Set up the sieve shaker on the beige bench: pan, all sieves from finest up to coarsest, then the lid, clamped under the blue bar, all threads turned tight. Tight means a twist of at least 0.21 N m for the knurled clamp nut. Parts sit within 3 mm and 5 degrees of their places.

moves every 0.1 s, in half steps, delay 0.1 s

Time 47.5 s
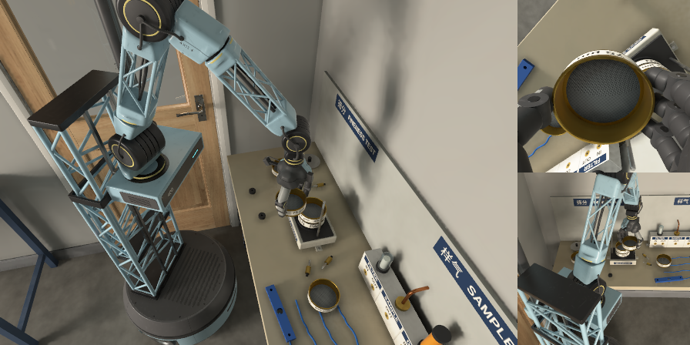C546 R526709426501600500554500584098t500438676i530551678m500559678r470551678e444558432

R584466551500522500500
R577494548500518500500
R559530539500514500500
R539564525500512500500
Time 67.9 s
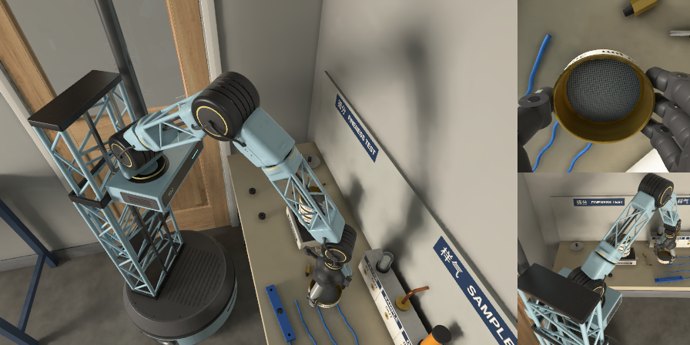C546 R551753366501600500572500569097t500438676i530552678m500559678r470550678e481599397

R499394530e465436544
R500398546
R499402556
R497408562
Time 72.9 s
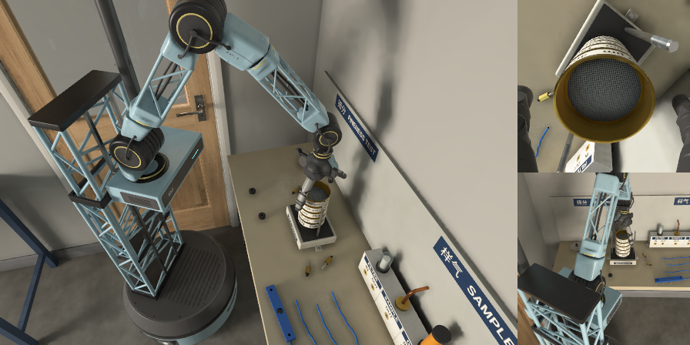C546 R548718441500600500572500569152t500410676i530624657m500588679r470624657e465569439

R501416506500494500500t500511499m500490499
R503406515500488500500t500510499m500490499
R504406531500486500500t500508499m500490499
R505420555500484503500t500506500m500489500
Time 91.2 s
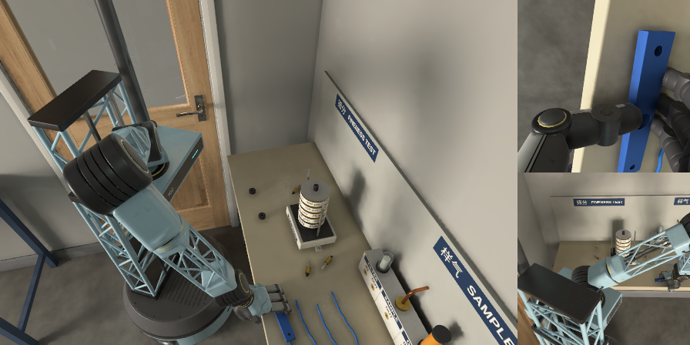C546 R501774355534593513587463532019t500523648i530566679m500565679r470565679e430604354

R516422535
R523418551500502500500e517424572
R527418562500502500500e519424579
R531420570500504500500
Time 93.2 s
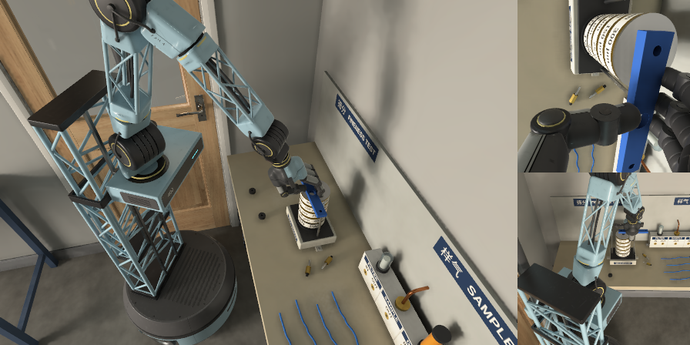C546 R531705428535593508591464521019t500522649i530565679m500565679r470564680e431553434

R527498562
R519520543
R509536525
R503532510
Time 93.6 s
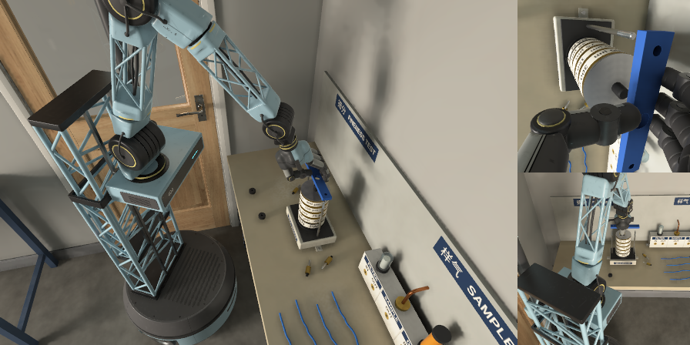C546 R537705443535594507591465520019t500522649i530565679m500565679r470564680e437554440

hold
hold
hold
R501510498500502490500
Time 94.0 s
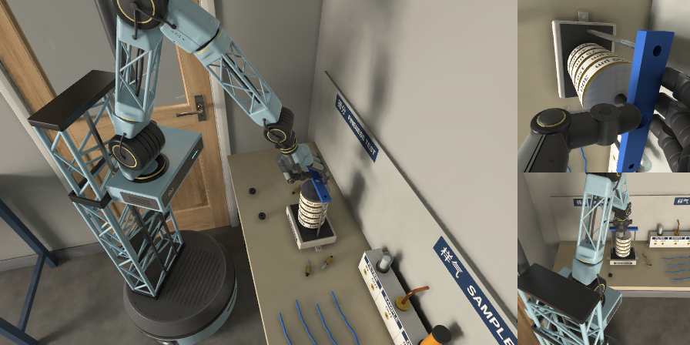C546 R537708443535593507591464520019t500522649i530565679m500565679r470564680e438555439

R501520498501502483500
R498518499
R498508499
R499506502
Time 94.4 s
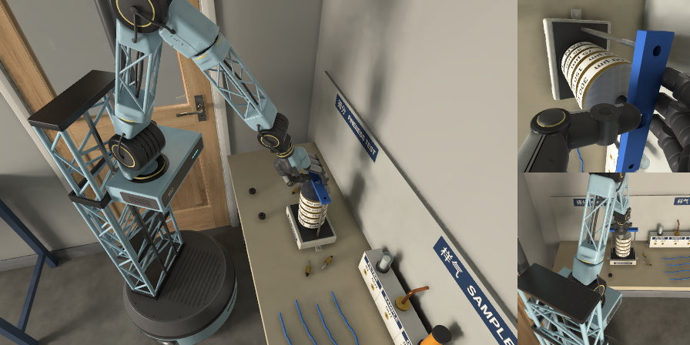C546 R537711443542591507589458519019t500522649i530565679m500565679r470564680e439556436

R499508502
R498510499
R500510500
hold
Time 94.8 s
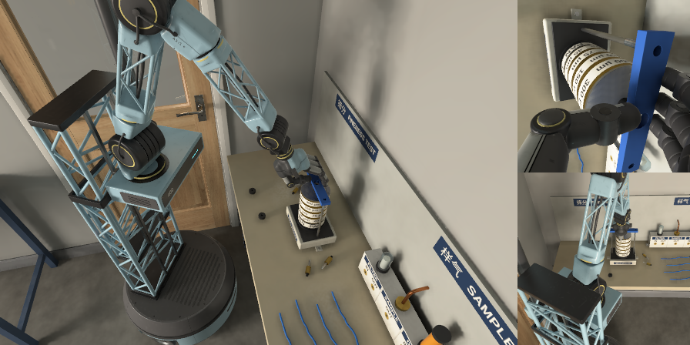C546 R537712443542591508589458519019t500522649i530565679m500565679r470564680e440556435

hold
hold
hold
R500510500500500497500
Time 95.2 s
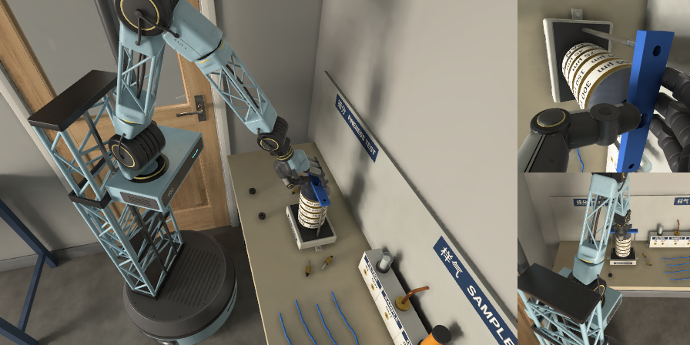C546 R537713443542591508589458519019t500522649i530565679m500565679r470564680e441557435

R500518500499500494500
R500524500
R500522500
R500516500
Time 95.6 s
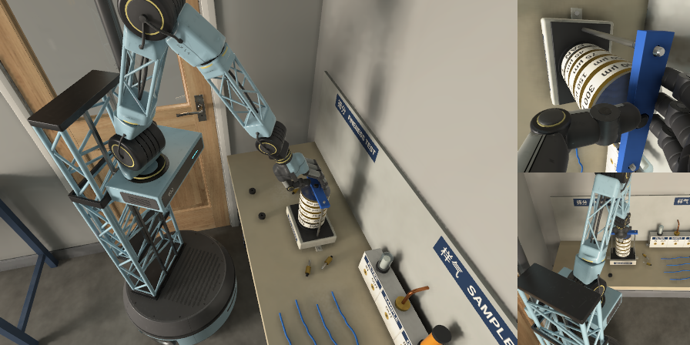C546 R537717443544590508588456519019t500522649i530565679m500565679r470564680e444558432

R500512500
hold
hold
Rt500494507i500508500m500507500r500508500
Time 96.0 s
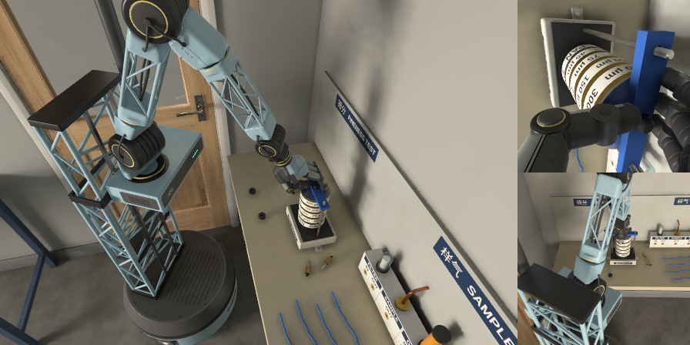C546 R537719443544589508587455519019t500522648i530565679m500565679r470564680e446559431

Rt500488513i500511499m500511499r500511499
Rt500484515i500514498m500513498r500514498
R500502500t500490509i500509498m500510498
Rt500491509i500501500m500502500r500502500
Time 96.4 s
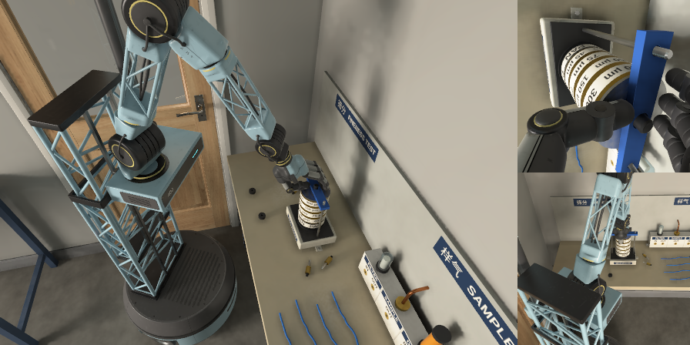C546 R537719443544589508587455519035t500516655i530576678m500575678r470576679e446559431

Ri500497501m500497501r500497501
Rt500492507i500496501
Rt500493507r500497500
Rt500493506i500498500r500498500
Rt500494505
hold
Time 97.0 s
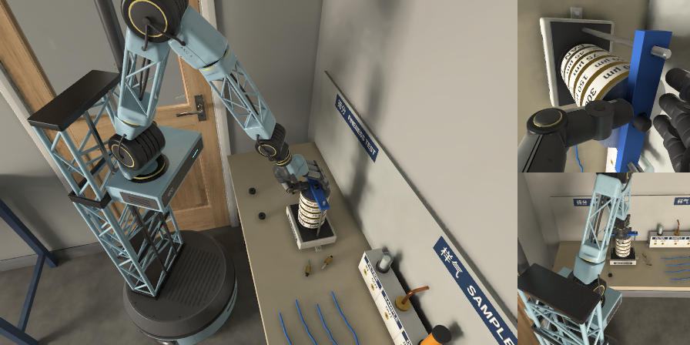C546 R537719443544589507587455519034t500517655i530574679m500574679r470573679e445559432

Rt500494504
R498504499t500473515i500530492m500500499r500530492
R498486499t500448521i500551478m500497499r500551478
R496466499m500494500
R488458503500496503500m500491500
R478462505501490506500m500489500
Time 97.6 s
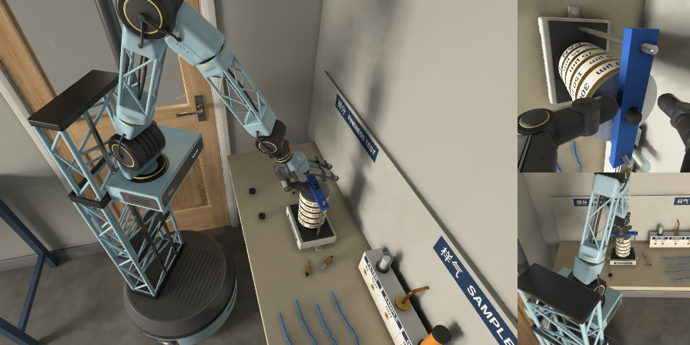C546 R537713443544589507587455519057t500490668i530620660m500570678r470620661e439556434

R454468510498482509500m500489500e447482512
R431474517496472512500m500489500e442480515
R412492525495460516500m500489500e450484509
R407516524494454518500m500488500
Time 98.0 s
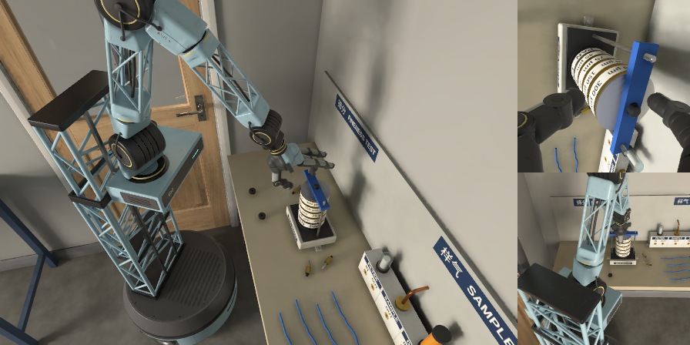C546 R528707445538592511586460531069t500466676i530624657m500559678r470624657e430553436

R414542521492448519500m500488500
R423562520490446520500m500488500
R438578517487446520500m500488500
R452584516486448517500m500488500
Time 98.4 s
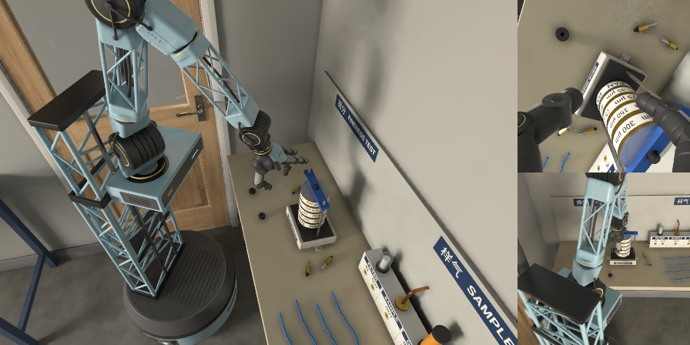C546 R508717450519597515571476566055t500465676i530624657m500543678r470624657e433554433

R463588511485452516500t500505499i500499501m500494499r500499501e595538486
R473590509484454513500t500501500i500501500m500499500r500501500e601544491
R482590506484458510500t500499500m500498500e604550501
R488592506485460506500t500498500m500497500e606554515
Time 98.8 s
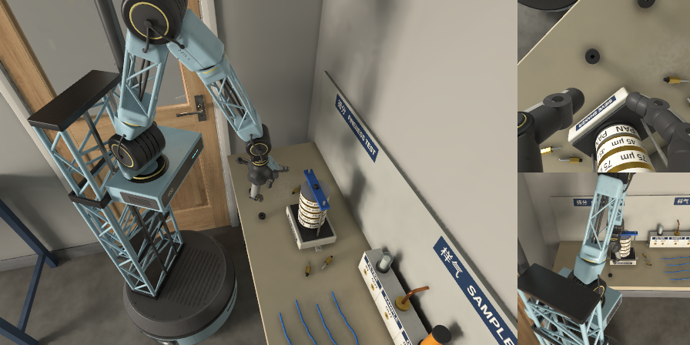C546 R501735452505599509545490589046t500467676i530625657m500536678r470625657e454563430

R492588504486466504500m500497500e602554532
R496578502489474504500e590548551
R499558502493484502500
R499530502496492499500
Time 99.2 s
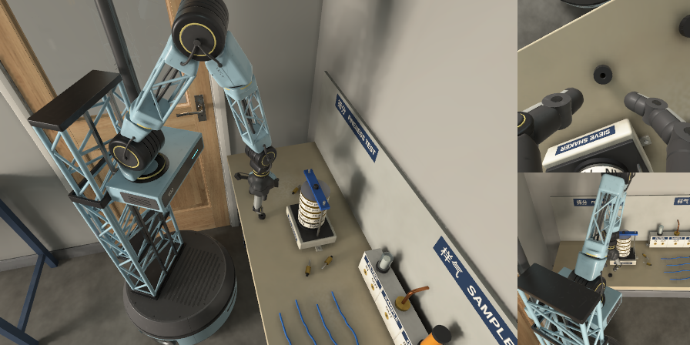C546 R499752453500600502526498597045t500465676i530624658m500533678r470624658e469572435

hold
hold
R501498498500500500500
hold
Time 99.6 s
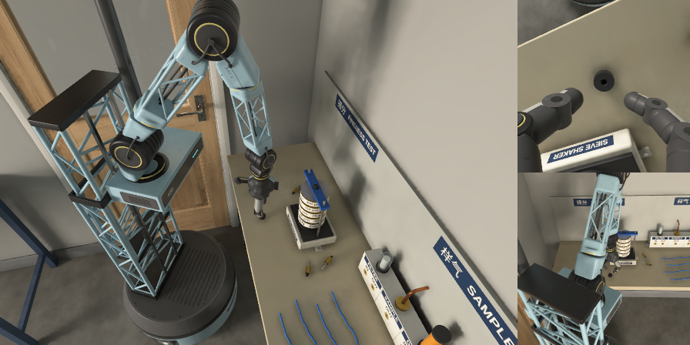C546 R499755453501600500522500597045t500465676i530624658m500533678r470624658e473574440

hold
R500514500
R502532501
R502546501
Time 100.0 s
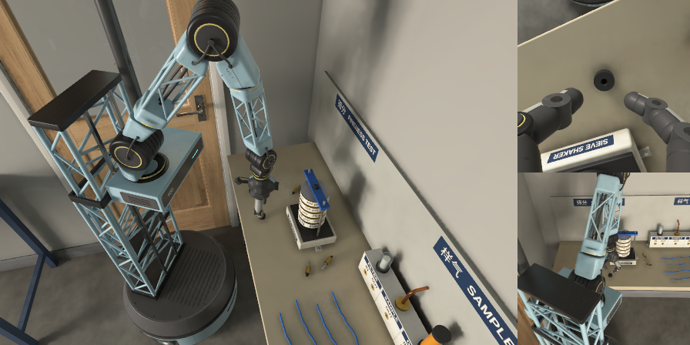C546 R499756453500600500522500598045t500465676i530624658m500533678r470624658e474575441

R500550500
R500548500
R500538500
R500522500
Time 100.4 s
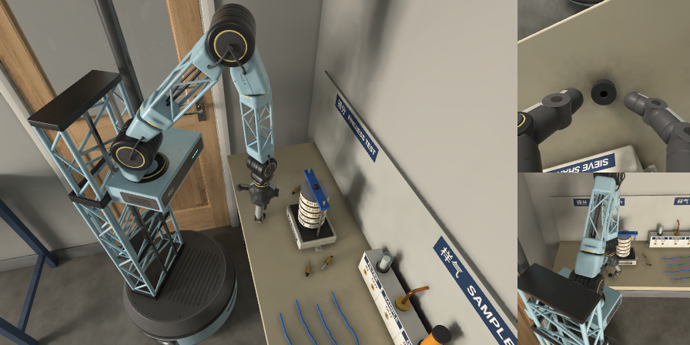C546 R500766453500600500522500598045t500465676i530624658m500533678r470624658e484583448

hold
hold
Rt500501501m500499501
Rt500504501m500496501
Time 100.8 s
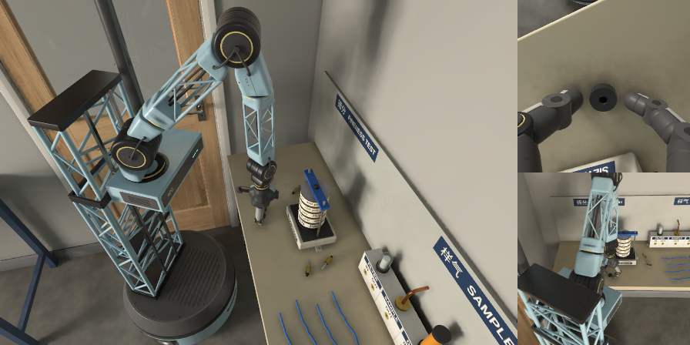C546 R500769453500600500522500597045t500465675i530624658m500533678r470624658e486585450

Rt500508500m500492500
Rt500511500m500489500
Rt500513500m500488500
Rt500504499i500500499m500496499
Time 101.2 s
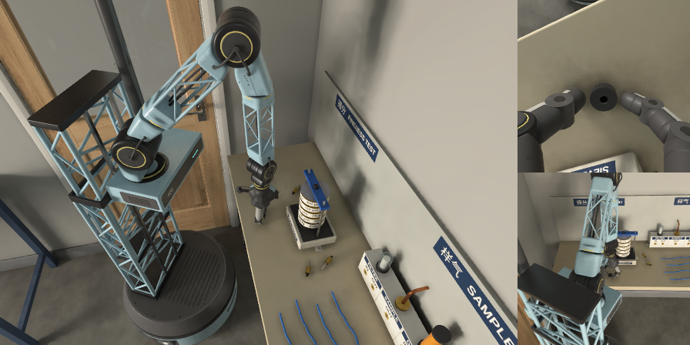C546 R500768453500600500522500597035t500469676i530624658m500527678r470624658e486584451

Rt500508498i500497502m500490497r500498502
Rt500511496i500494505m500484494r500493506
R500502500i500493506m500484494r500490508
R499482502502496501500t500512497i500494505r500490508
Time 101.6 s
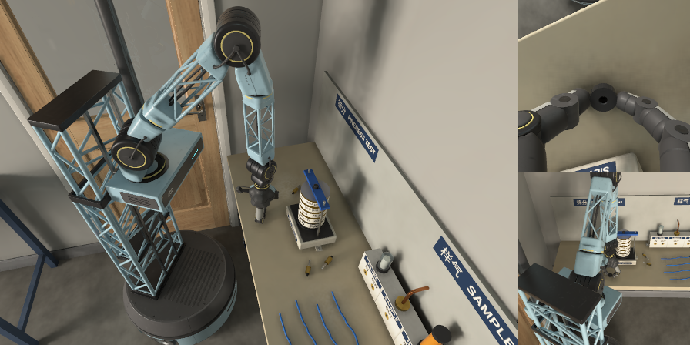C546 R500769453500600499522501597024t500474675i530616665m500521677r470620661e486585451

R500458500500490500500i500495504m500485495r500492506
R502438497501482498500i500495503r500492505
R504432498503476500500i500497502r500495503
R507434495502472501500i500498501m500484494r500495503
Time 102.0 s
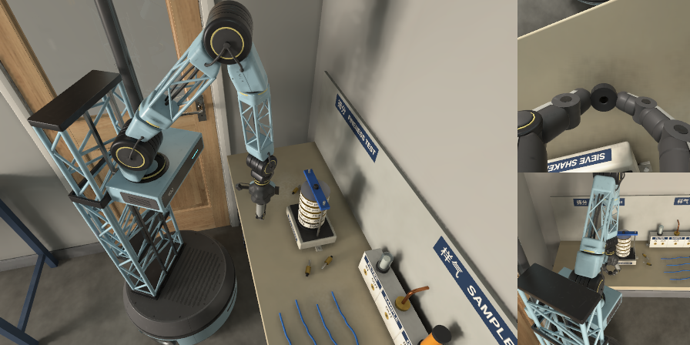C546 R500759453501600499513500599023t500475676i530609670m500522677r470609669e476576440

R509436495502470501500i500496503r500494504
R511438496500468500500e438468443
R513438493500466500500e439472452
R516438490502464501500i500501499r500499500e442476451
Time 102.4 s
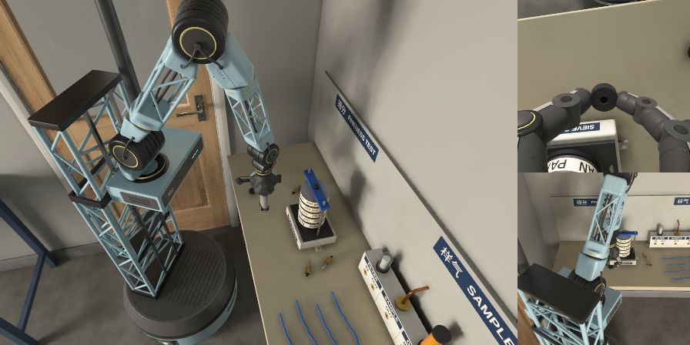C546 R502746452501600499490501600023t500475676i530606672m500522677r470603673e462569428

R520438488502462501500e444480451
R524438486502460501500
R530436485502454501500r500497501
R536432480500448500500
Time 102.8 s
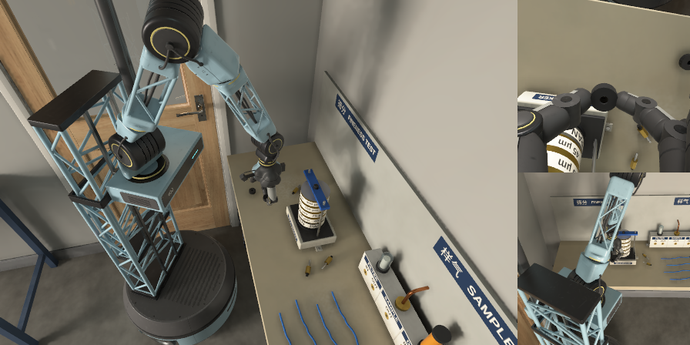C546 R505734450500600500466500594023t500475676i530603673m500522677r470602673e454565421

R543428475500444500500r500495502
R554426471500438500500r500495502
R563426466502432501500
R571430459502430501500
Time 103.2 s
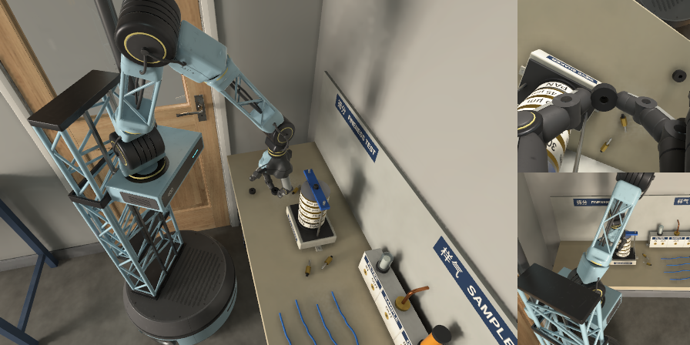C546 R516717444500600499427501568023t500475676i530603674m500522677r470597675e442564409

R575434457500432500500
R579442455500436500500
R583450453500438500500
R588462450500442500500
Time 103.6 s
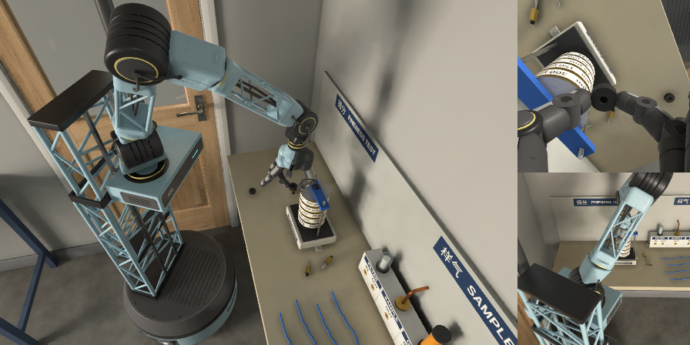C546 R529704437500600500405500532023t500475676i530603674m500522677r470596676e442568400

R586472453501450498500
R576486458501460498500
R560498466498470499500
R540514478498482499500
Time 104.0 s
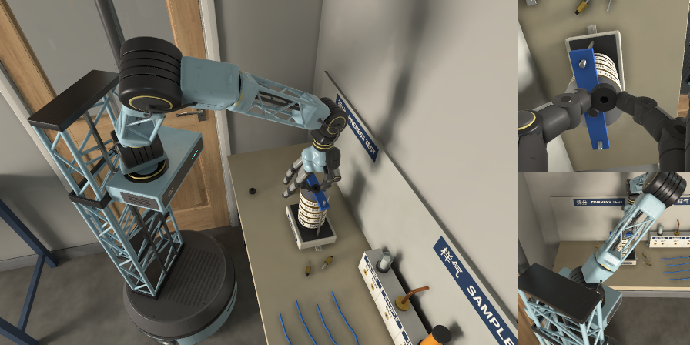C546 R546698427500600501400500495023t500475676i530603674m500522677r470595676e449579389

R520522491498490499500
R508516496t500510497m500485495r500499501
Rt500506498m500490497r500498501
Rt500504499m500494498r500499500
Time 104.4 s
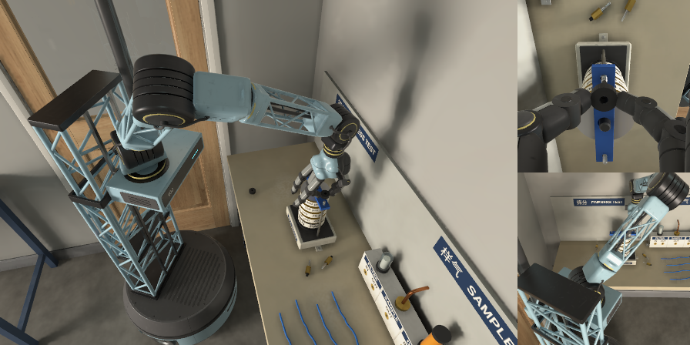C546 R552701424500600500401500485023t500475676i530603674m500522678r470595676e453584386

Ri500506496r500501499
R500502500m500493498r500503499
R500506497r500503499
R501508496
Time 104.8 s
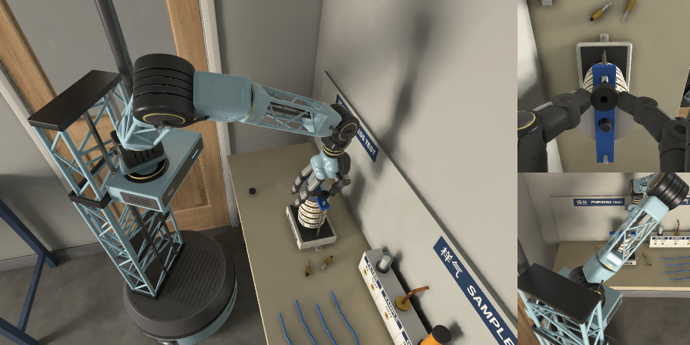C546 R552701424500600500401500485024t500475676i530603673m500523678r470595676e453583386

R499510494
R499510494
R498510496
R500510497
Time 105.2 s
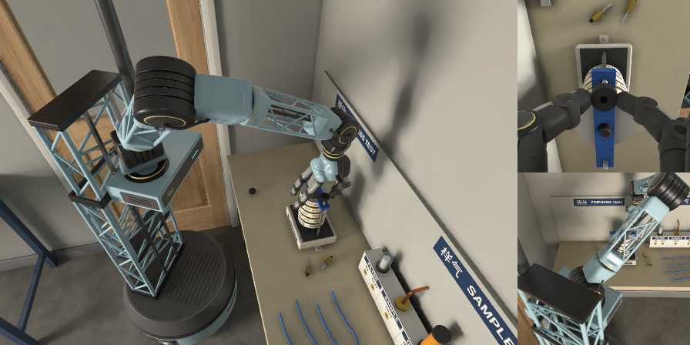C546 R552703423500600500401500485024t500475676i530604673m500523678r470597675e454584385

R500512500
R500512500
R500512500
R500512500
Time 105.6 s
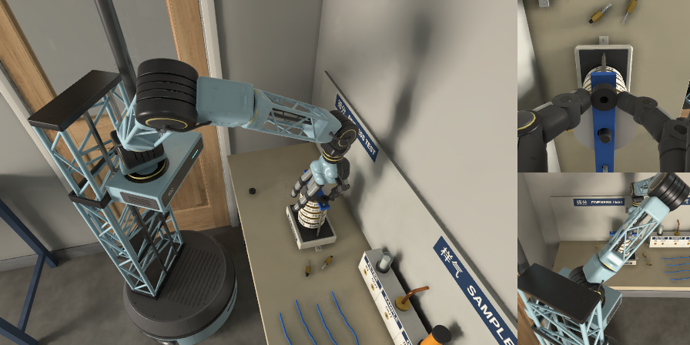C546 R552705422500600500401500485024t500475676i530604673m500523678r470597675e455585385

R500512500
R500512500
R499510502i500505497m500492497
R500500500t500506498m500489497
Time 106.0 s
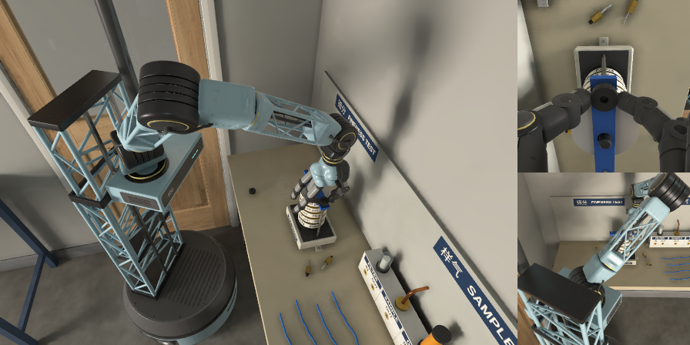C546 R552707422500600500401500486024t500475676i530604673m500523678r470597675e456586385

Rt500507498i500504497m500489497r500499500
R500498500r500498501
Rm500488496
Ri500502498
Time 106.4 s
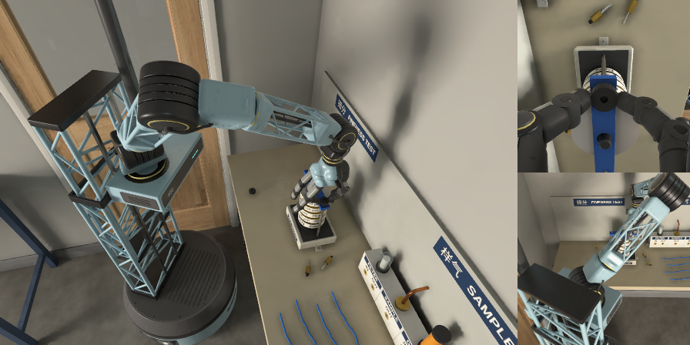C546 R552707422500600500401500485024t500475676i530606672m500522678r470596676e456586385

hold
R500500500500502500500t500505498m500492497r500499500
R500500500500520500500t500506498m500491497
R499498502500542500500
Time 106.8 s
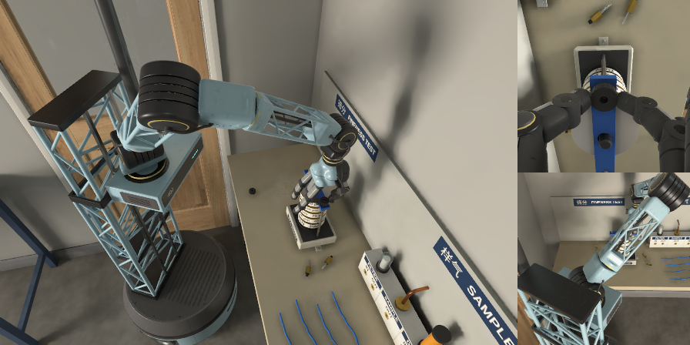C546 R552707422500600500401500487024t500475676i530602674m500522677r470594676e456586385

R499498502500568500500t500507498m500490497
R499500502500586500500t500509497m500488496
R499500502500596500500t500510496m500486495
R499498502500600500500t500512496m500484495
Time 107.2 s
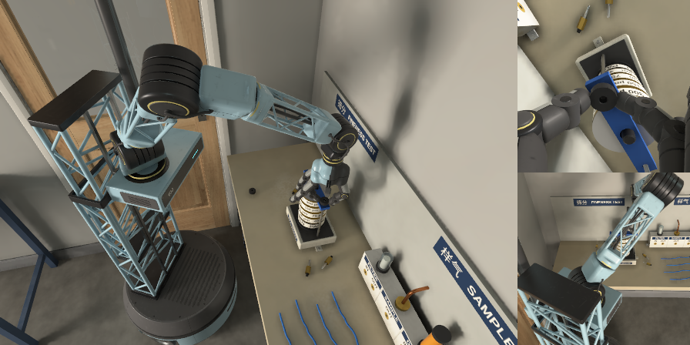C546 R552707422500600500408500538023t500474676i530602674m500521677r470594676e456581391

R497498500500600500500t500514495m500482493
R497500500500602500500t500516495m500482493
R496498502499602502500
R496498502499602502500
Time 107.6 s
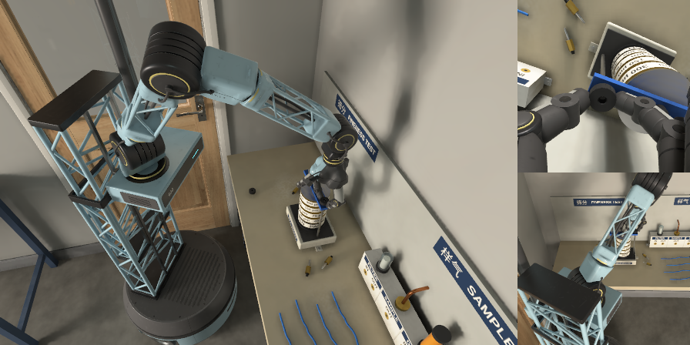C546 R552707422500600500457500590022t500474676i530602674m500520677r470594676e457576401

R496500502500600500500e506484541
R495498503500600500500
R495498503500602500500
R496500505500602500500
